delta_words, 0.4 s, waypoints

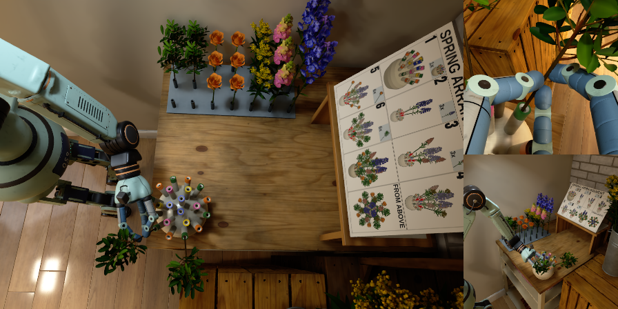R -188 788 50, 25 38 -89, -86 52 -2, 9, tips 0 -5 142, 13 9 148, -12 10 147. Base. Camera 955, 4 95 32, 100 -4 0

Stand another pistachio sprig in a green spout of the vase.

R down 1 open 7t500496500i503501500m497501500 B500500500
